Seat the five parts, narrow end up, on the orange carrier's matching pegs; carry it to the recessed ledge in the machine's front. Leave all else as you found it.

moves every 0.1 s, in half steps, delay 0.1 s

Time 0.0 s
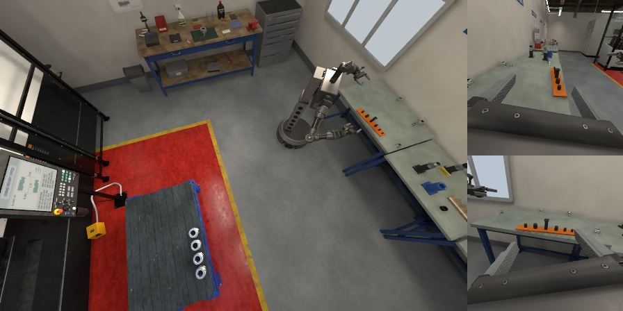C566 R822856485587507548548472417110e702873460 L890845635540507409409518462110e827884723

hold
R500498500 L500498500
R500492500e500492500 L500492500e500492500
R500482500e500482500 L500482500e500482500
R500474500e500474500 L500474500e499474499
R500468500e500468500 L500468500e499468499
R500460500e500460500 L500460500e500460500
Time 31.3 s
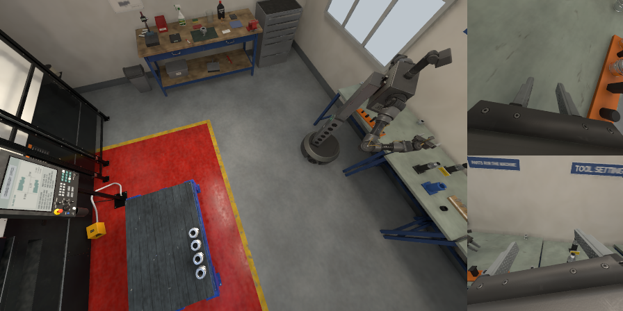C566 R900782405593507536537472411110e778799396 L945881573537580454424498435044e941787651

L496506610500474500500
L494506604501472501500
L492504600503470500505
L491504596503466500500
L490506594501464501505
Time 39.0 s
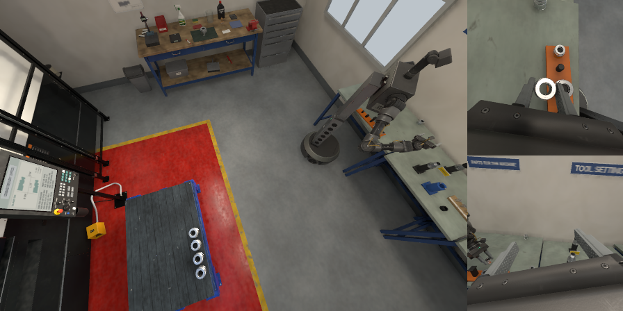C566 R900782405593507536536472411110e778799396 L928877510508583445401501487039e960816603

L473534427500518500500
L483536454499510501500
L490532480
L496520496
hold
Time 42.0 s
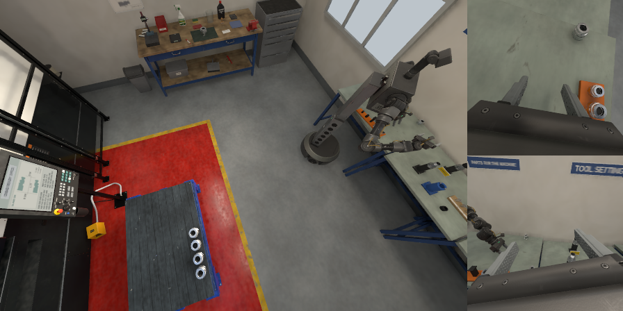C566 R900782405593507536537471411110e778799396 L963880505525580446408502460066e965810605

L612502527496470496500
L612502527496468498504
L610500528497468497500
L609500527497470497503
L609500527497468497500
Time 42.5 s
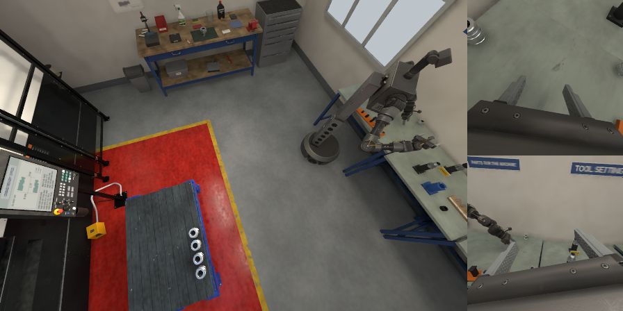C566 R900782405593507536537472411110e778799396 L994880512542578454424503435076e966806608

L610502528497468497504
L609502527497468497500
L610500528496468496504
L610500528496468496500
L609500527497470497503
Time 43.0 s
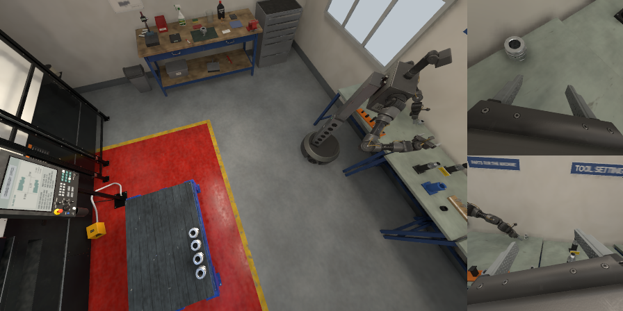C566 R900782405593507536537472411110e778799396 L999881520556575466446502416084e969805604

L598500526497472497500
L589500523497474497500
L567500518499480499500
L543500513499486499500
L521500506
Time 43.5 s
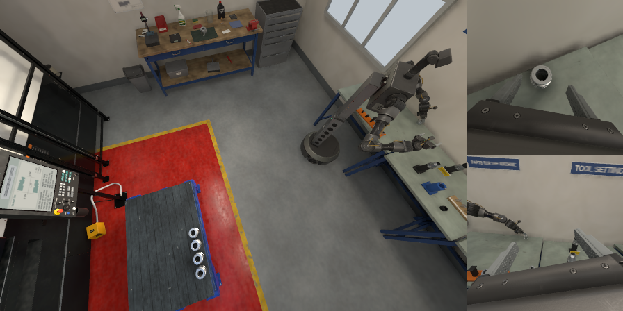C566 R900782405593507536537472411110e778799396 L999881526564574478467500406087e971805594

hold
hold
hold
L506518498500498500497
L514536495500498500494
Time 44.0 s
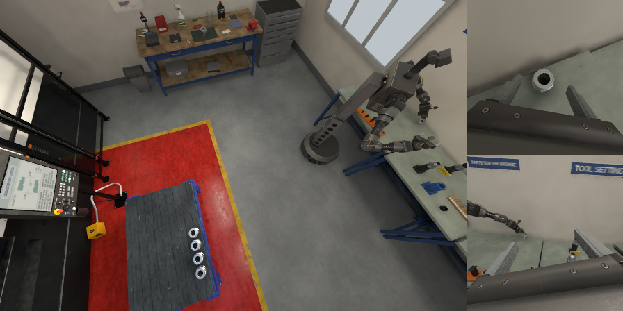C566 R900782405593507536537472411110e778799396 L999881526565573479468500405087e972805592

L519548491
L522548491500500500496
L517542493
L514534495500500500497
L511526498
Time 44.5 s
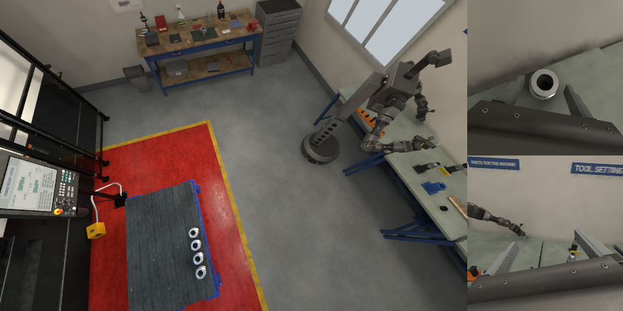C566 R900782405593507536537472411110e778799396 L999893524565573479469500405074e970810580

L509522498
L506514498
hold
hold
L499498501500500500460
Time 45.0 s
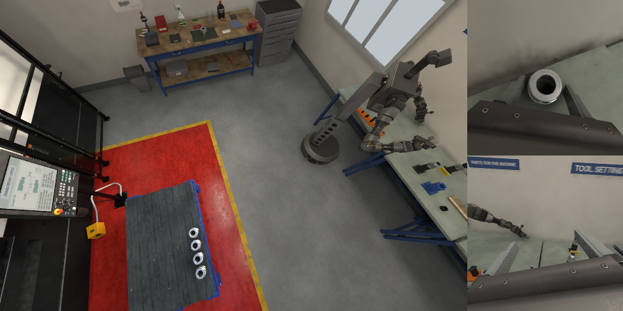C566 R900782405593507536537472411110e778799396 L999897523565573479469500405074e969812572

L499500501500500500460
L500500500500500500460
hold
hold
hold
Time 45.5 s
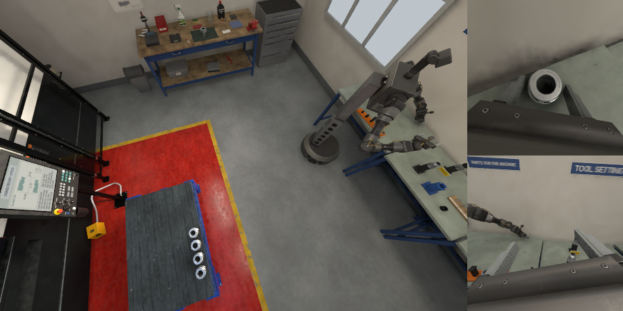C566 R900782405593507536537472411110e778799396 L999897523565573479469500405069e969812572

L500500500500500500460
L500500500500500500460
L500500500500500500490
L500500500500500500490
L500500500500500500490
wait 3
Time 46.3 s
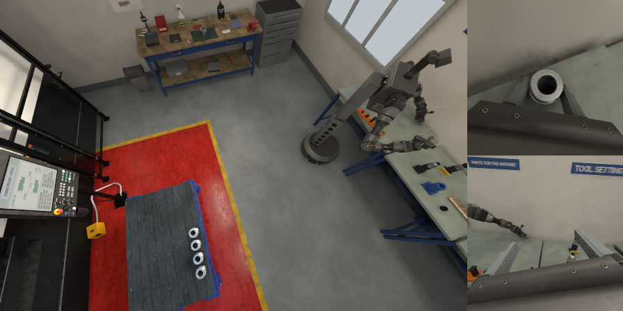C566 R900782405593507536537472411110e778799396 L999897523565573479469500405057e969812572

hold
L500478500
L497456500499500499500
L489434502497504497500
L466430504499512499500
L434446510500520500500
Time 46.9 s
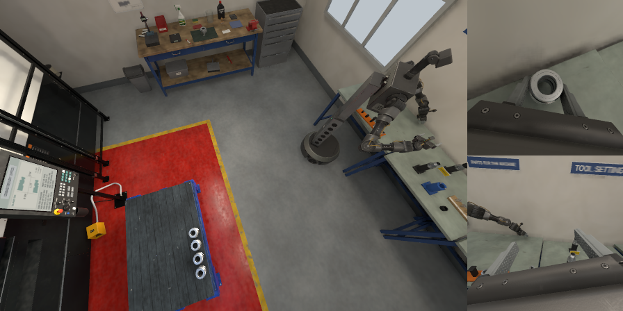C566 R901782405593507536537472411110e778799396 L999888524565573477467500406057e971809581

L407470513500528500500
L393486512499532499500
L392486510499532499500
L393486512500532500500
L393484512500534500500
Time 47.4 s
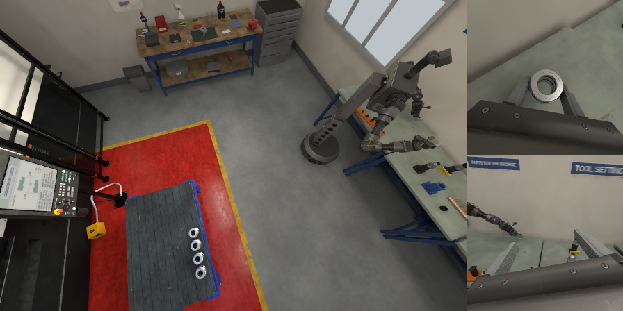C566 R900782405593507536537472411110e778799396 L999882527556573462444500417057e968804607

L390486512499534499500
L390486512499532499500
L392486513500532500500
L393486512499532501500
L390486512499534501500
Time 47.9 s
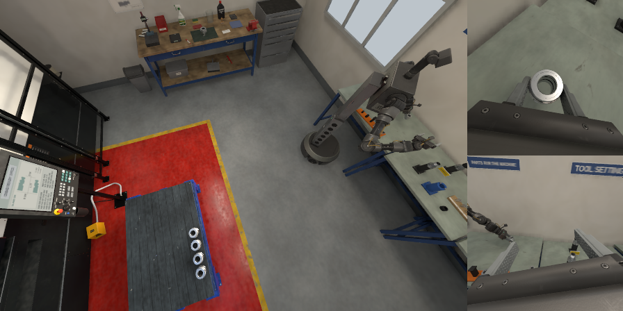C566 R900782405593507536537472411110e778799396 L999878530543573447421501438057e963799623

L392486513499532499500
L389486513499532499500e482482534
L387486514500532500500e485482529
L390486514500532500500e484484527
L390488514499534501500
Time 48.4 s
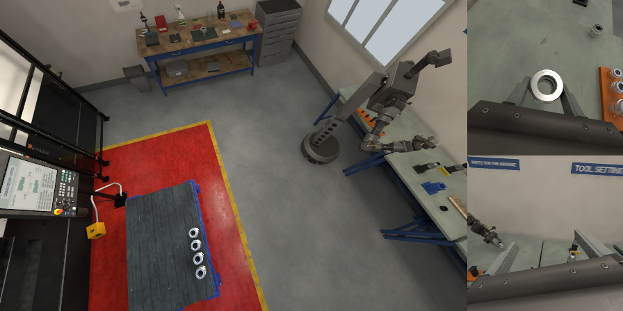C566 R900782405593507536537472411110e778799396 L966875535523574436406501467057e957793635

L390486514497534500500
L390486517500532500500
L391486516500532500500
L391486516499532501500
L391488516499530501500
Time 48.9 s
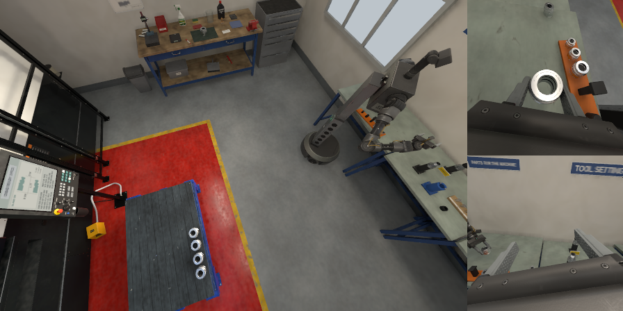C566 R900782405593507536537472411110e778799396 L939873538504573432400501494057e953792640

L390490517500532500500
L390502517500534500500
L395516518500534500500
L410532516499532501500e488532487
L426544512499528501500e493536483
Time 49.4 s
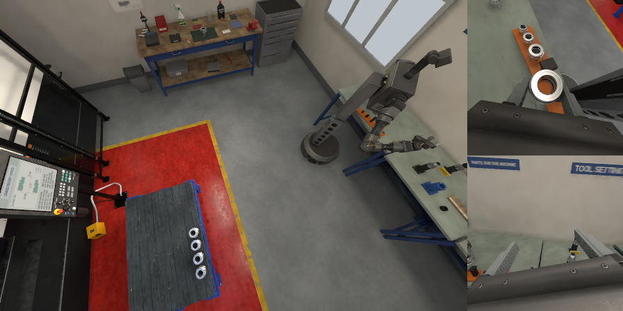C566 R900782405593507536537472411110e778799396 L911874543484573434403501525057e948796642

L451540508500520500500
L471528507500512500500
L487514503500506500500
hold
L499498501
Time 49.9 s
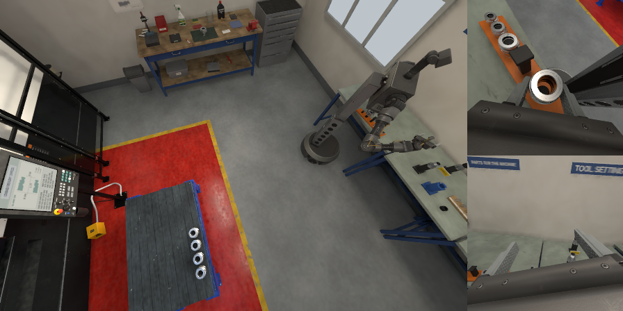C566 R900782405593507536537471411110e778799396 L901882545475573437407501537057e946803639

hold
hold
L501504504499500501500
L504512507500502503500
L502520506
L501526501
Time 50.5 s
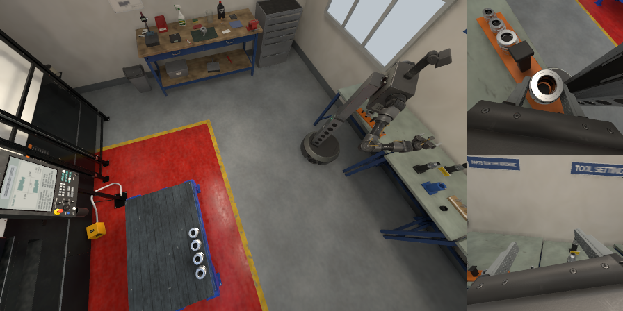C566 R900782405593507536537472411110e778799396 L901885546474573437408500538057e946803639

L500528500
L499526501
L499524501
L500520500500500500515
L500512500499500501511
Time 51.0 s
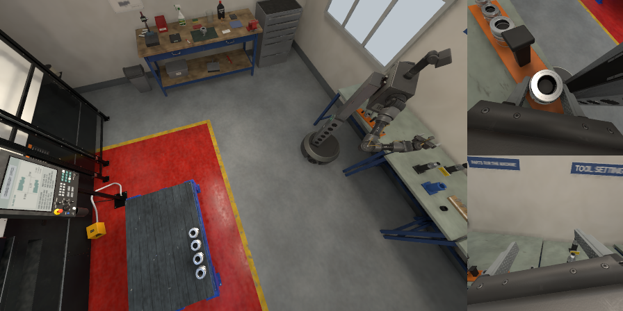C566 R900782405593507536537472411110e778799396 L901892546474573437408500538057e945807636

hold
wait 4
L500500500
hold
hold
L500482500
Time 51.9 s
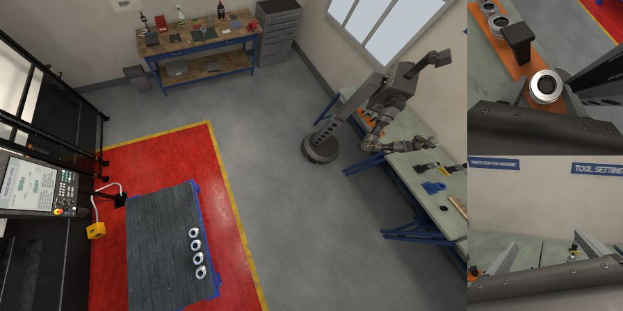C566 R900782405593507536537472411110e778799396 L901893546473573437408499538068e945807636

L500460500
L500442500
L499430499
L500426500
L500430500
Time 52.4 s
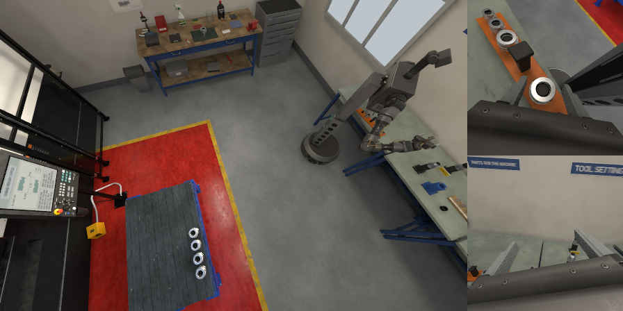C566 R900782405593507536537472411110e778799396 L901882546473573437408500538068e947802639

L499446499500500500500
L499464499
L500482500
hold
hold
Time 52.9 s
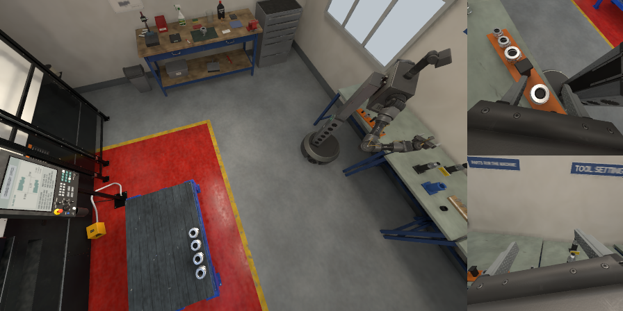C566 R900782405593507536537472411110e778799396 L901869545474573437407500538068e948795642

hold
B499500503
B498500508
B498500514
B497500520
B495500526
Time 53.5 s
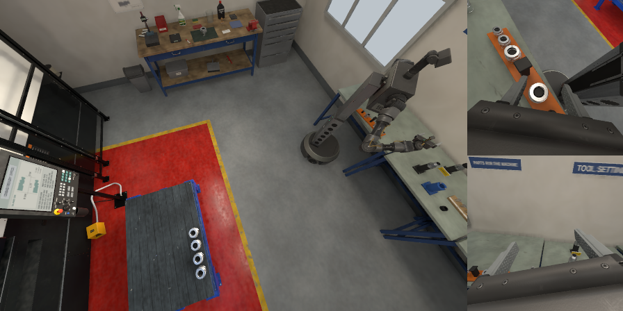C566 R902782407592507538539472412110e780799395 L900869547475573436407500536068e945795645

R501500501 B493500531
B493500535
B492500541
L499500501 B491500545
R501500501 B490500551
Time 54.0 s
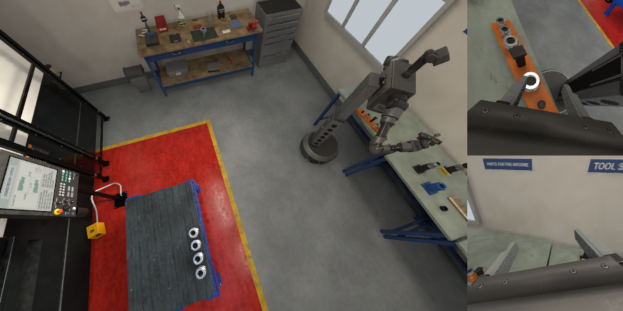C566 R914782417587507549549471418110e795799390 L894869556483573433403500524068e927795658

B489499555
B488499560
B487499564
R500498500 B487499567
B486499571
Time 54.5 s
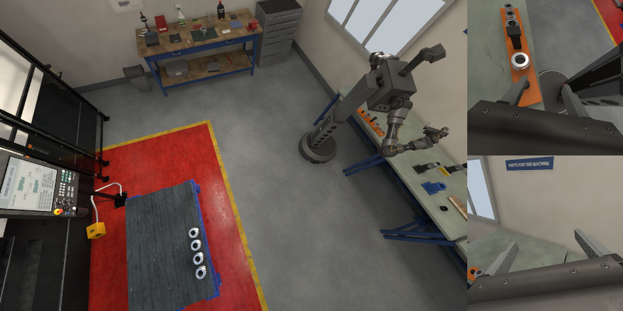C566 R932782438574507567566472431110e821799385 L882869569498573431400499502068e891795676

B486499574
B485499576
B485499578
B484499581
R499500501 B484499583
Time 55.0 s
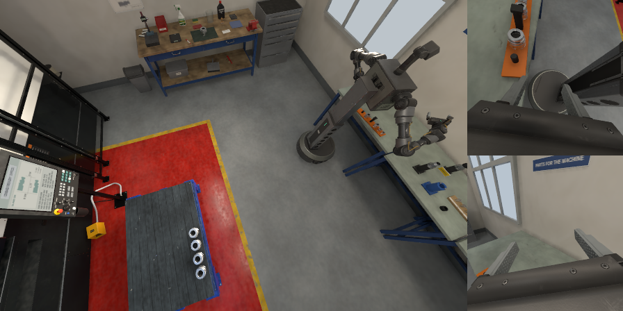C566 R947782470552507585583472452110e856799388 L862869582518573434404499474068e840795687

B484498583
R500500500 B484498583
B483498584
B483498583
B483498584
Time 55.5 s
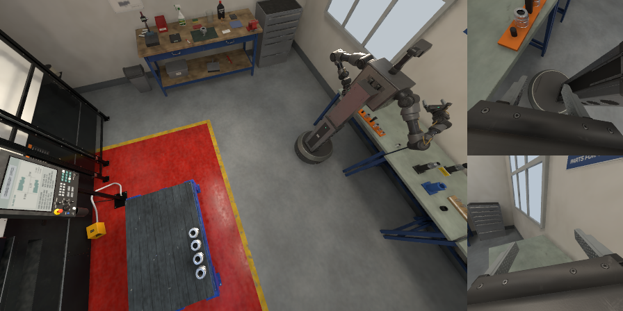C566 R952782510522507597594472481110e892799403 L836869588538573443417499444068e782795681

B484498583
B484498580
B484498580
B485498577
B486498575
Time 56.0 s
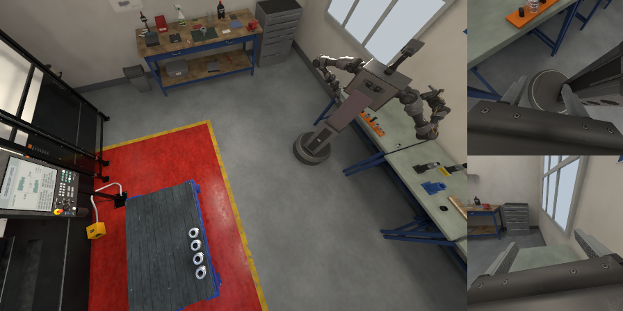C566 R945782549490507599595472512110e921799428 L810869587554573458439499421068e729795658

B486498573
B487498569
R501500499 B487498566
B488498562
B489498557
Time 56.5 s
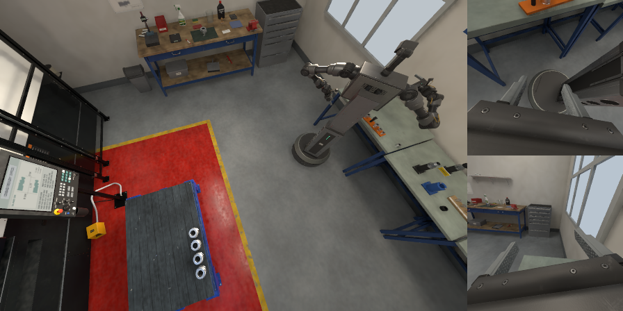C566 R928782579463507593588472537110e939799457 L788869578564573474463499407068e691795624

R501500499 B490498554
R501500499 B491498549
B492499545
B493499540
B493499537
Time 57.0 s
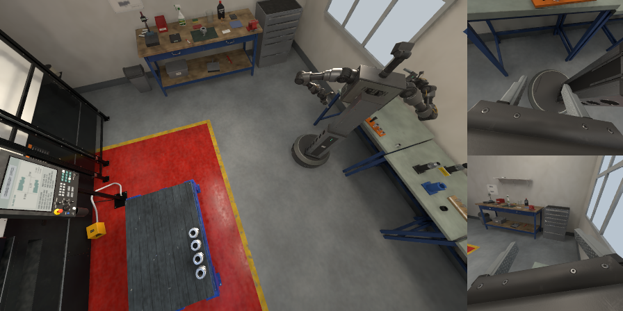C566 R912782597446507584579471554110e947799479 L775869569568573487482500402068e670795595

B494499531
R501500499 B496499524
B497499519
B498499515
L501500501 B499499509
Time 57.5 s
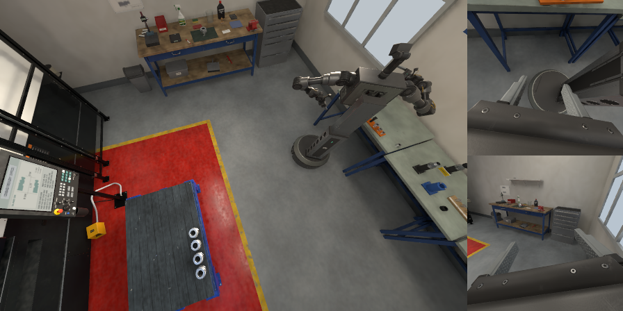C566 R902782605437507577573471562110e949799492 L768869563568573495493500400068e662795577

R501500499 B499499503
B494499502
B486499501
B478499497
B470499490
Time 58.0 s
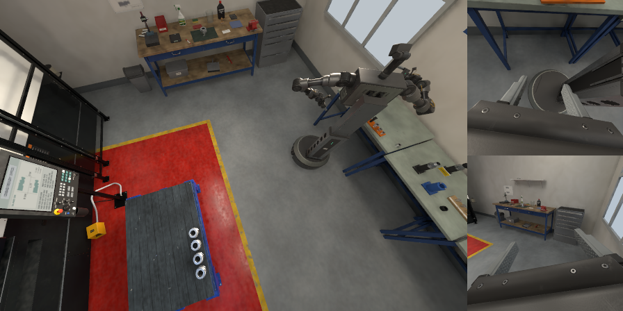C566 R899783606434507575571472565110e949799493 L767869559568573496496499400068e659795570

R498496491 B463500487
B456500486
B450501487
B446501487
B440502489
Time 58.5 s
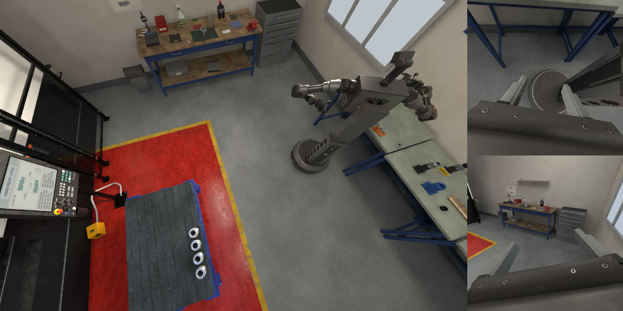C566 R894782585434507575571472565110e944799473 L762869538569573497496499400068e655795548

B436502490
B432503492
B430503494
B429503497
B430502499
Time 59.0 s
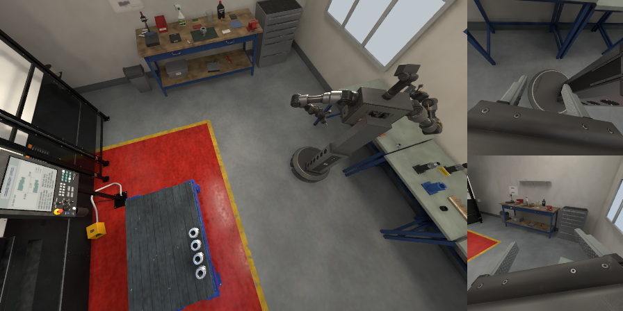C566 R888782548436507576572472563110e936799435 L755869504568573496494499400068e648795516

B431502500
B431502501
B434502502
B438502503
B442502504
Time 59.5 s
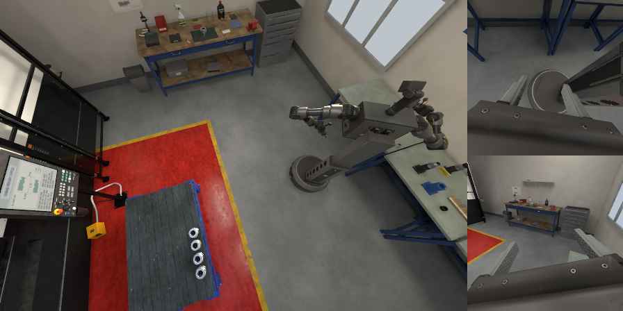C566 R879782507436507577572471563110e926799391 L746869463569573495493500400068e638795474

B447501504
B452501504
B459501503
B466501502
B473501503
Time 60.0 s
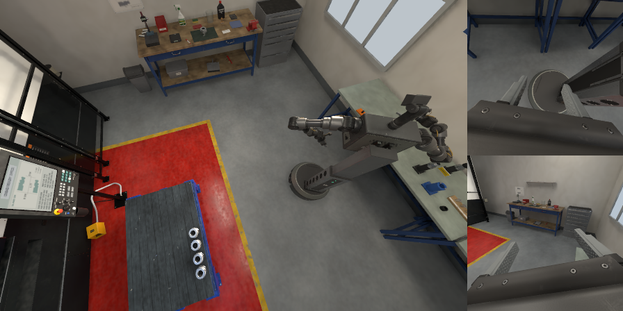C566 R873782483436507577572471563110e921799371 L740869439569573495494500400068e633795453

B480501503
B489501503
hold
B500501495
B499501485
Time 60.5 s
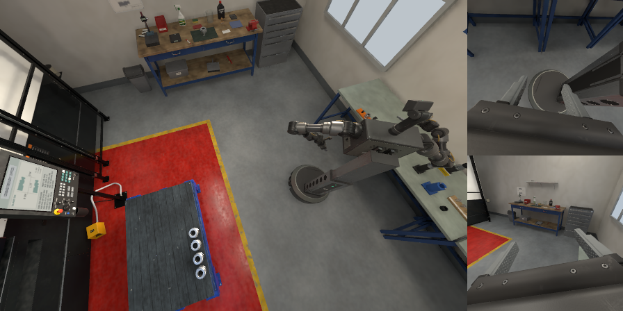C566 R870782475436507576572471563110e919799362 L737869430569573496494500400068e631795444

B497501476
B496501470
R501498492 B495501464
B493501458
L501500501 B492501452
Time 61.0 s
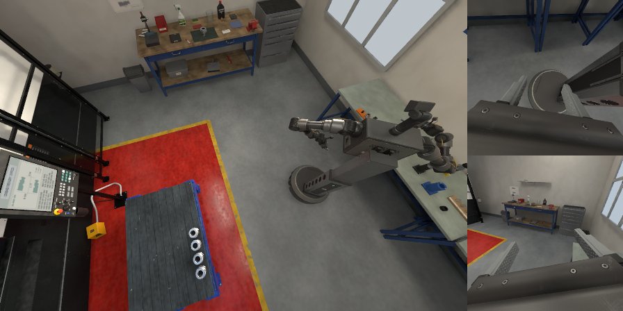C566 R878782464443507582577471557110e916799347 L742869431568573490485500401068e636795454

B492501446
R501500499 B491502440
B490502435
B490502433
B489502428
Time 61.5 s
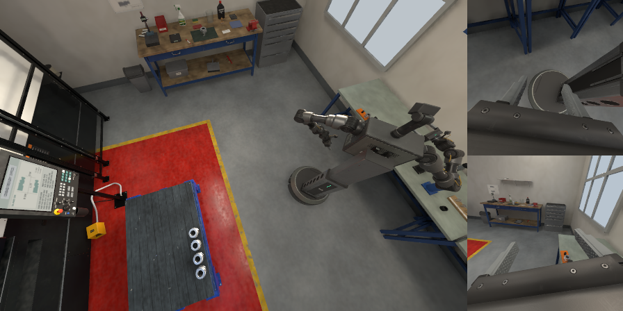C566 R892782433462507592588472538110e903799311 L752869432564573475464499407068e654796477

B488502424
R499498499 B488502422
B489502422
R499500499 L500500500 B489502420
B488502418
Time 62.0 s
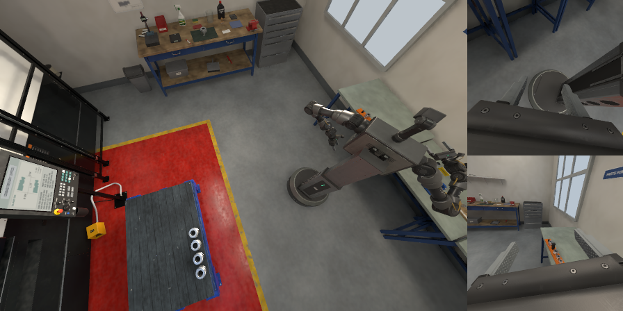C566 R899782384494507600596472508110e867799261 L766869428552573456436500423068e692795504

B488502420
B489502422
B489503425
B489503425
B491503431
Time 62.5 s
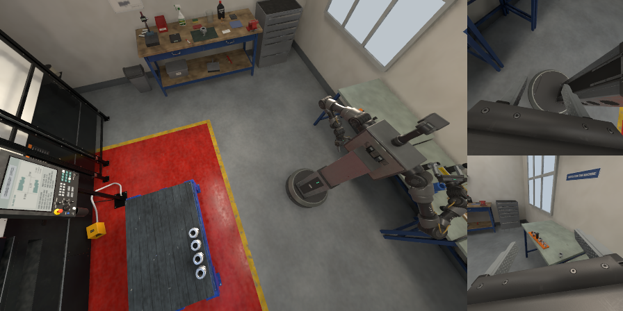C566 R893782342522507597594472481110e832799236 L777869422538573443417499444068e723796515

B492503436
B492503438
B492503443
B493503450
R500500503 B494503456
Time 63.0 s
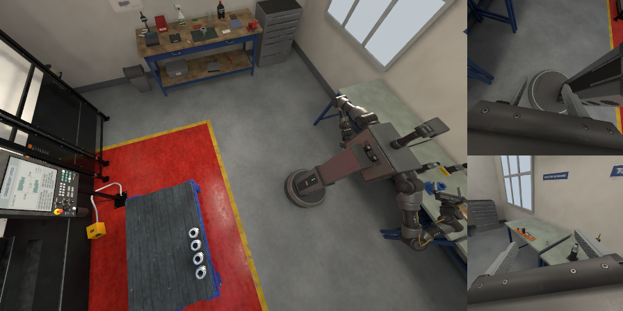C566 R878782308545507589586472459110e793799220 L785869413523573435406499466068e755796517

B495502463
R503500503 B496502469
B497502475
B498502483
R501500501 L499500501 B499502491
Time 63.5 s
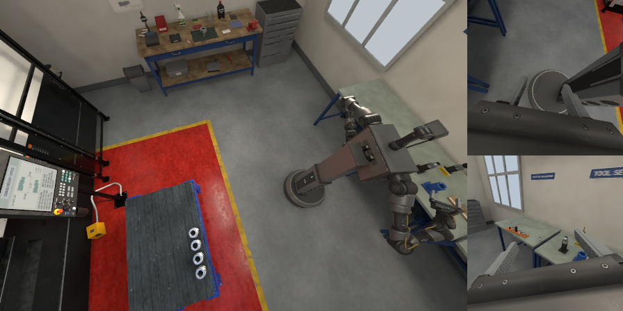C566 R867782293556507582580472448110e771799216 L788869409514573433402499479068e772796515

hold
hold
hold
hold
hold
